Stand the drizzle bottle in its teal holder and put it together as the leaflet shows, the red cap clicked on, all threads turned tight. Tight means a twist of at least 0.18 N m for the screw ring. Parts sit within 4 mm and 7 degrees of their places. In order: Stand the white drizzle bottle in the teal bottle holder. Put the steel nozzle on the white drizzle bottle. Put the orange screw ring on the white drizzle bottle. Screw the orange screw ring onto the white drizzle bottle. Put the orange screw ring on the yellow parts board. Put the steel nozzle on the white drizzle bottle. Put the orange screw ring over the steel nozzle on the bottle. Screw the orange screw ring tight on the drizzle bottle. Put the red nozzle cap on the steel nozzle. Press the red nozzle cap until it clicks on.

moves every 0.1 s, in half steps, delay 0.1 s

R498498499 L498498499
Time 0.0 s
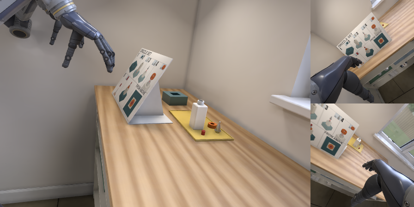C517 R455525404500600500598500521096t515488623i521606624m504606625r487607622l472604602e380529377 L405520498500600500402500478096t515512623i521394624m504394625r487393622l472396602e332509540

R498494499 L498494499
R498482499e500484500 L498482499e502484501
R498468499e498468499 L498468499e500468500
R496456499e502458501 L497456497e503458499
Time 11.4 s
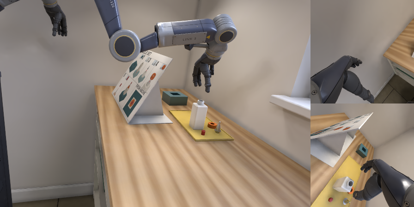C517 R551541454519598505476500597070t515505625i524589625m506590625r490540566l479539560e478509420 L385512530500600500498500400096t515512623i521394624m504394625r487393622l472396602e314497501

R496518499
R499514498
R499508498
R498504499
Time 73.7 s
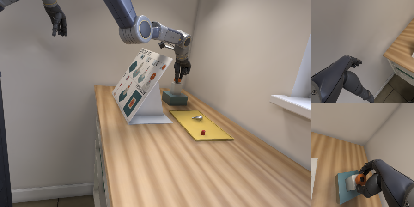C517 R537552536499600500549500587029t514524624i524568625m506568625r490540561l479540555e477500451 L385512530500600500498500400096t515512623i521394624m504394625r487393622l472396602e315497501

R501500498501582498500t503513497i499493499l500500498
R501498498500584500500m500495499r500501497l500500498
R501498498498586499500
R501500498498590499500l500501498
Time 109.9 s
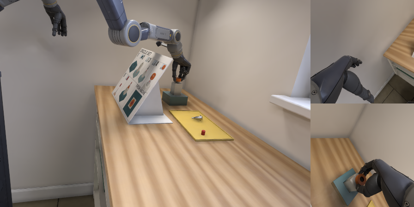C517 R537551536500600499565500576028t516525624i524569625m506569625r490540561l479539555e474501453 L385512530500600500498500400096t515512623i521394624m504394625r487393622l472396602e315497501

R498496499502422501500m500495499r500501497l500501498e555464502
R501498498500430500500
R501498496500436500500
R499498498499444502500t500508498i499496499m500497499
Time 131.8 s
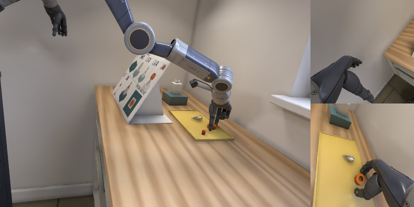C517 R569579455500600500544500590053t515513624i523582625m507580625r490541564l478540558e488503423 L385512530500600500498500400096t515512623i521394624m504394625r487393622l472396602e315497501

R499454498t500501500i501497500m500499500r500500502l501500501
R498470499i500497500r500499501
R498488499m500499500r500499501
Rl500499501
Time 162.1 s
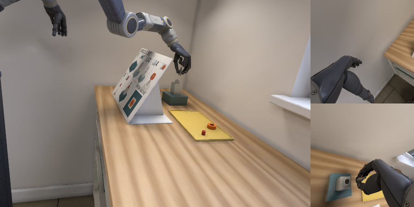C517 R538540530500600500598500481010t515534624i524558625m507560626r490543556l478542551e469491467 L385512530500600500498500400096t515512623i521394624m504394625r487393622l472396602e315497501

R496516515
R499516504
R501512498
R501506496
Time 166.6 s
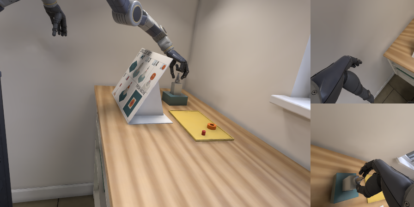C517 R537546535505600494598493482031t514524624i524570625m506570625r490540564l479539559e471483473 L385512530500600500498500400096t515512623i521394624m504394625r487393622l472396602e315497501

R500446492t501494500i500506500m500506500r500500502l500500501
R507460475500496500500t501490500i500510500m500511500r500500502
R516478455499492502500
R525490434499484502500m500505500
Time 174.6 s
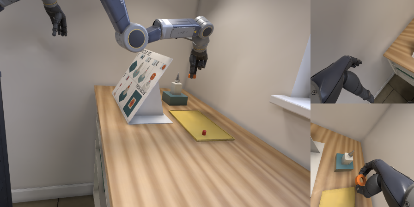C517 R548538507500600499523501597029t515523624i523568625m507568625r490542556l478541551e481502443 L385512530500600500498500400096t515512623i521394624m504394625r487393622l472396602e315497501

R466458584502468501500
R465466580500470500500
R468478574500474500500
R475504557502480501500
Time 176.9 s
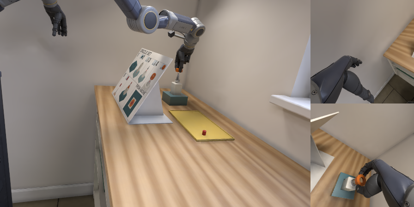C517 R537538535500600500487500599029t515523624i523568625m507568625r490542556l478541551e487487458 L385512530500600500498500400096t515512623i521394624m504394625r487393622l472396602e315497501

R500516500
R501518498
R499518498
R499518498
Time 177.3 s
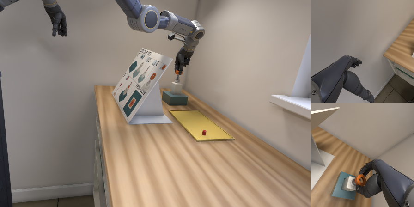C517 R537542536500600500487500599029t515523624i523568625m507568625r490542556l478541551e488487458 L385512530500600500498500400096t515512623i521394624m504394625r487393622l472396602e315497501

R499518498
R497518497
R497518497
R499518498
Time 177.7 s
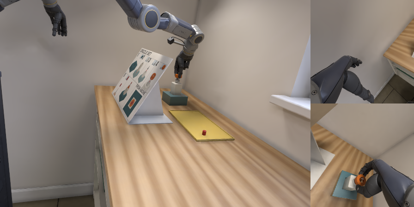C517 R537546536500600500487500599029t515523624i523568625m507568625r490542556l478541551e488486458 L385512530500600500498500400096t515512623i521394624m504394625r487393622l472396602e315497501

R498514499
R499510498
R499506498
R497506495
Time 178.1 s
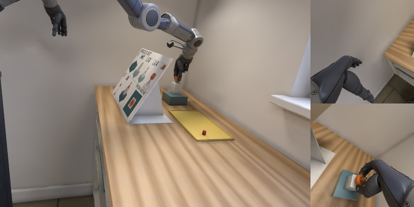C517 R537550536500600500487499599029t515523624i523567625m507568625r490542556l478541551e489485459 L385512530500600500498500400096t515512623i521394624m504394625r487393622l472396602e315497501

hold
R499506498
hold
hold
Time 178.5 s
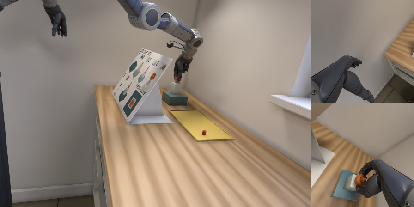C517 R537550536500600501487499599029t515523624i523567625m507568625r490542556l478541551e489484459 L385512530500600500498500400096t515512623i521394624m504394625r487393622l472396602e315497501

R499504496500514500500
R501504496498530499500
R499504496498554499500
R499504496500578500500e437564479
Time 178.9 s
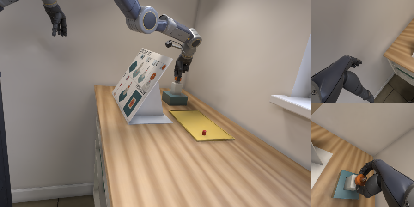C517 R537550536500600500498500600029t515523624i523567625m507568625r490542556l478541551e486489458 L385512530500600500498500400096t515512623i521394624m504394625r487393622l472396602e315497501

R499504496500586500500
R499504496500586500500
R499504498500586500500
R499504498500586500500
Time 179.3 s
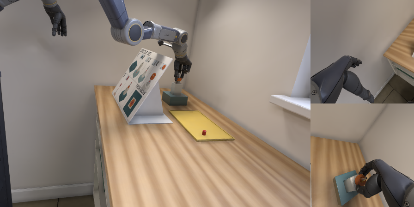C517 R537550536500600500555500583029t515523624i523567625m507568625r490542556l478541551e474500454 L385512530500600500498500400096t515512623i521394624m504394625r487393622l472396602e315497501

R499504496498586499500
R499504496498586499500
R501504496498590499500
R501502496500580500500t500507498i500497499m499497499
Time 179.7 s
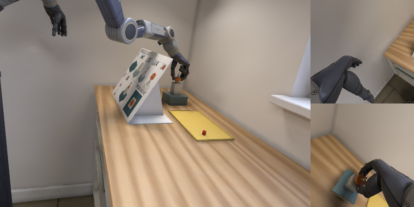C517 R537550536499600500594500533029t515523624i523567625m507568625r490542556l478541551e469498461 L385512530500600500498500400096t515512623i521394624m504394625r487393622l472396602e315497501

R499500496501550498500t500501500i500499500m500499500
R499500496498510499500t501499500i500502500m500501500
R500500494498460499500t501498500i500503500m500503500
R502498494500424500500t501497500i500505500m500504500e505558435
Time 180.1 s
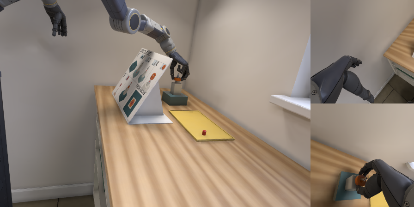C517 R537550536500600500600500498032t514521624i523567625m506568625r490542556l478541551e471490468 L385512530500600500498500400096t515512623i521394624m504394625r487393622l472396602e315497501

R502498494500408500500t500496500i500506500m500505500r500499501l500499501e531548421
R499496498502402501500t500498500i500505500m500504500r501497503l501498503e550526426
R499498498502406501500r500499506l501498505e550508445
R499498498502412501500m500502500r500499505
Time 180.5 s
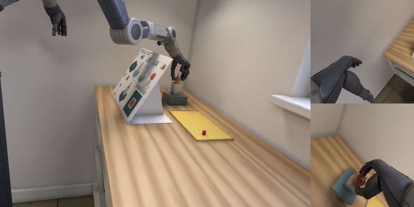C517 R537550536500600499581501559041t515518624i523574625m506574625r490541557l478540552e476500453 L385512530501600500498500400096t515512623i521394624m504394625r487393622l472396602e315497501

R498498499502416501500t500506500i500496500m500496500r500500507l500500505
R500496500502416501500l500500504
R501498498500416500500i500496500r500500503
R501496498502432501500t500504500i500496500m500496500
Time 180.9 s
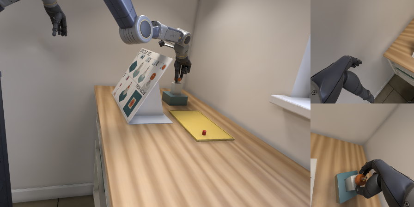C517 R537551536500600499529501596035t515522624i524572625m506572625r490540566l478539559e484496450 L385512530500600500498500400096t515512623i521394624m504394625r487393622l472396602e315497501

R498494499504460501500t500499500i500496500m500496500
R499496498502490501500t500501500i500499500m500501500
R499500498500516500500t500507498i500499499m500499499r500500498l501500499
R497500497500542500500t500513497i500497499m500497499r500500497l501500497
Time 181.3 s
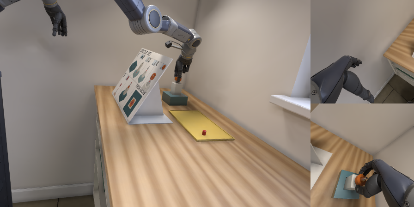C517 R538550536500600500499500600032t515522624i524569625m506570625r490540566l478539560e489490453 L385512530500600500498500400096t515512623i521394624m504394625r487393622l472396602e315497501

R494500498500568500500t500513497i499496499m500495498r500500497e446554486
R499498498500584500500t501511498i499494499m500493498r500500497l501500497e431548503
R499498498500588500500r500500497
R499498498499586498500t502511498r500500497l501500498
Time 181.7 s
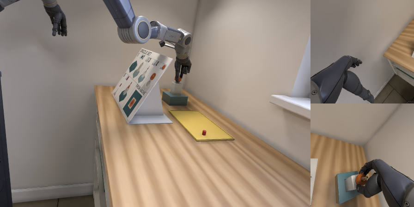C517 R537551536499600500542500591029t514525624i524569625m506570625r490540563l479539556e479499451 L385512530500600500498500400096t515512623i521394624m504394625r487393622l472396602e315497501

R500500500499584498500r500500497l500500498
R500500500500586500500
R501500498500590500500r500501497l500501498
R501500498498594499500
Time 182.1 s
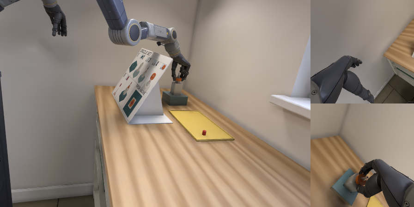C517 R537551536499600501588500547029t514525624i524568625m507569625r490540559l479539554e473500456 L385512530500600500498500400096t515512623i521394624m504394625r487393622l472396602e315497501

R498498499498576499500t501506499i500498499m500497499r500500499
R499496498501544498500t500501500i500501500m500500501r500499501l500499501
R499496496500498500500t500499500i500502500m500502500
R499496496500448500500t500497500i500503500m500503500r500500501
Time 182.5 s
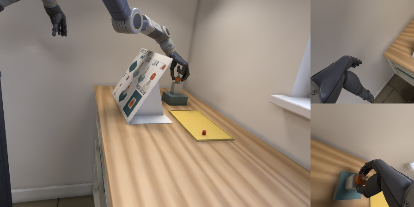C517 R537551536500600500600500495030t514524624i524569625m507570625r491540558l479540553e473490467 L385512530500600500498500400096t515512623i521394624m504394625r487393622l472396602e315497501

R502496494500420500500t500496500i500503500m500504499e504554437
R501496496500408500500i500503500e529538429
R498498499500402500500e551516433
R498500499502406501500
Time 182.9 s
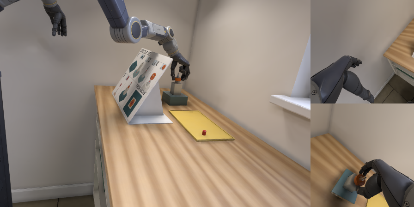C517 R538550536500600500589500545038t514520624i524573625m507574625r491540559l479539553e475499455 L385512530501600500498500400096t515512623i521394624m504394625r487393622l472396602e315497501

R501500498502414501500i500501500r500500502l500500502
R499498498502416501500t501506500i500496500m500496501r499501507l500500506e544476491
R499498498500416500500t501505500
R501498496500418500500t501505500m500496500
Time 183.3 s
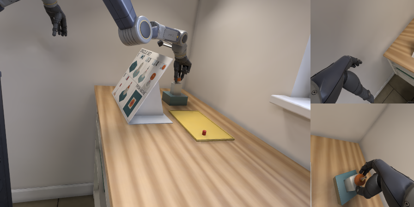C517 R537551536500600499540500591037t514521624i524573625m507574625r490540562l479539556e484498448 L385512530500600500498500400096t515512623i521394624m504394625r487393622l472396602e315497501

R500496500502438501500t500499500i500501500m500495500
R498496499502466501500t500503500i500499500m500499500
R499498498502496501500t500508498i499496499m500498499r500500498l501500498
R497500497500520500500t500511498m500498499r500500497
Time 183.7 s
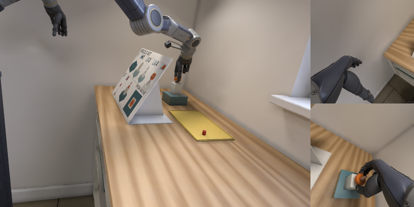C517 R538551536500600500496500600032t515523624i524571625m507569625r490541566l478539559e491488453 L385512530500600500498500400096t515512623i521394624m504394625r487393622l472396602e315497501

R495500497500546500500t500508498l501500497e470542482
R496500499500572500500t500508499i500495500m499496499r500500497e442554491
R498498499500586500500t502508498i500494499r500500497l501500497e427548510
R501500498500588500500t502510498m500495498
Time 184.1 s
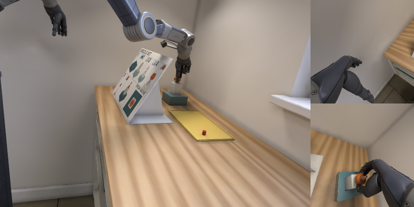C517 R537551536500600500529500596029t514525624i524571625m506569625r490540563l479539557e484496450 L385512530500600500498500400096t515512623i521394624m504394625r487393622l472396602e315497501

R501500498500586500500t503512497m500495498r500500497l500500498
R500500500501586498500i499494499l500500498
R500500500499586498500r500501497l500501498
R501500498498590499500l500501498
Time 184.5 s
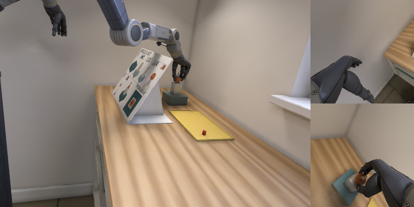C517 R537551536499600501582500558029t514525624i524570625m506568624r490540559l479539554e474500453 L385512530500600500498500400096t515512623i521394624m504394625r487393622l472396602e315497501

R501500498500594500500t502511498i499495499m500496499
R499498498498572499500t501505499i499498499m500498499l501500500
R499496498498536499500t500499500i500501500m500501500r500499501l500499501
R501496498500486500500t500498500i500502500m500502500
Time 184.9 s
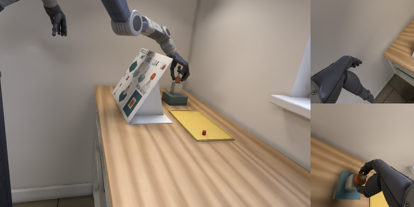C517 R537551536500600501600500499029t514525624i524570625m506568624r490541557l479540552e473491466 L385512530500600500498500400096t515512623i521394624m504394625r487393622l472396602e315497501

R501496496500440500500t501497500i500503500m500503500
R502498492501416498500t500497500i500504500m500504500e505554435
R499496496501406498500t500497500i500503500e531534430
R498498499500404500500r500500501l501500501e550512437
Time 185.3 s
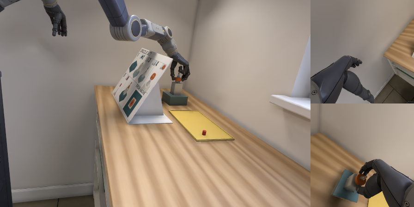C517 R538551536500600500595500532036t514522624i524573625m506572625r490540558l478539553e473498458 L385512530500600500498500400096t515512623i521394624m504394625r487393622l472396602e315497501

R498500499500410500500m500501500
R501500498500416500500t500499500r500500501l500500501
R500498500502418501500t501505500i500496500m500496500r500500507l500500506e545472495
R499498498501418502500t501505500
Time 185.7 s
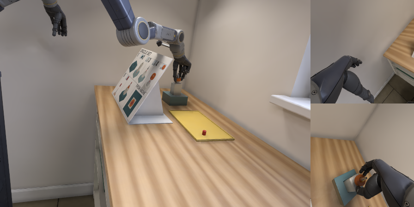C517 R537551536500600499546500589039t514520624i524575625m506574625r490540560l478539554e484497448 L385512530500600500498500400096t515512623i521394624m504394625r487393622l472396602e315497501

R502498494499420502500i500496500
R501496498502440501500t501499500i500496500m500501500
R498496499502468499500i499496500
R497498497500488500500t500503500i499499500m500499500
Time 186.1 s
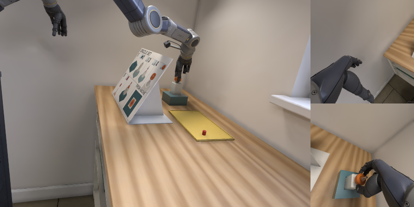C517 R538551536500600500500500600032t515523624i524571625m506570625r490540566l479539559e491489452 L385512530500600500498500400096t515512623i521394624m504394625r487393622l472396602e315497501

Rt500508499i499500500m500497500r500500497l500500498
R497498497500500500500t500507499l501500497
Rt500506499i500497499m500497500r500500497
R499498498t500506499i500495499m500496499r500500497l501501498
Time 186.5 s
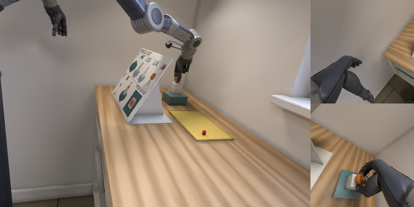C517 R538551536500600500494500600031t516525624i523571626m506570625r490540564l479539558e491487453 L385512530500600500498500400096t515512623i521394624m504394625r487393622l472396602e315497501

Rt500508499r500500497l500500498
R499498498500510500500m500496499r500500497l500500498
R499500498500526500500t499509498i500495499m500495499r500500497l500500498
R497502497500550500500t500510498l500501498e464548480
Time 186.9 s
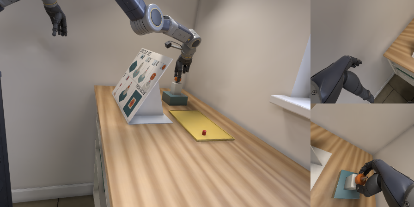C517 R538551536500600500500500600029t515525624i524570625m506569625r490540560l479540555e491488453 L385512530500600500498500400096t515512623i521394624m504394625r487393622l472396602e315497501

R496500499500576500500i499494499r500501498l500501498e438558490
R499500498500586500500t502512497m500494498l500501498e430548507
R499502498501586498500t502513497i499494499m500493498r500501499
R499502498499586498500r499501499l500501499
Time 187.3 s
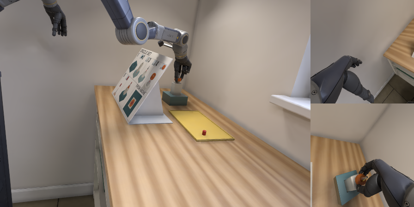C517 R537551536499600500553500585029t514525624i524569625m506569625r491541558l478541552e480499450 L385512530500600500498500400096t515512623i521394624m504394625r487393622l472396602e315497501

R501500498498586499500
R501500498500588500500t503512497r500501499
R501502498500592500500
R501502498500592500500t502511498i499495499m500494499r500501499
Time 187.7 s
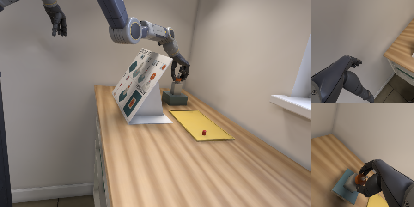C517 R537551536499600500594500534028t515525624i524569625m506569625r490542557l478542551e473499456 L385512530500600500498500400096t515512623i521394624m504394625r487393622l472396602e315497501

R499498498498568499500t500505499i500498499m500498499
R499496498498532499500t499500500i500501500m500501500r500499500
R501498498500484500500t500499500i500502500m500502500
R501498496500440500500t500498500i500503500m500503500
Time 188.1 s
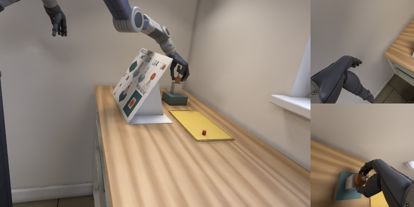C517 R537551536500600500600500497031t514524624i524570625m507570625r490542556l478542551e474489467 L385512530500600500498500400096t515512623i521394624m504394625r487393622l472396602e315497501

R500498492500416500500t500496500i500504500m500504500e510554430
R502496494502408499500t500495500i500504500m500505500r500499502l501498502e536536425
R499498498502404501500m500503500r500499506l501498503e551514433
R498500499500410500500t501498500r500499505l500498505
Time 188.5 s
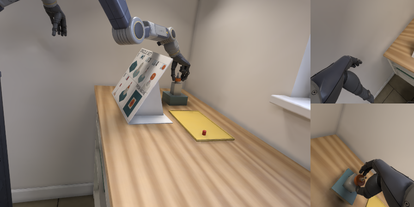C517 R538551536500600500582500557040t514519624i524574625m507575625r490540558l479540552e476499453 L385512530500600500498500400096t515512623i521394624m504394625r487393622l472396602e315497501

R500498500502418501500i499501500l500499504
R500498500502420501500t501506500i499495500m500495500r500500505l500500505e543472495
R501498498500420500500
R501496496500420500500t500505500i500495500m500495500
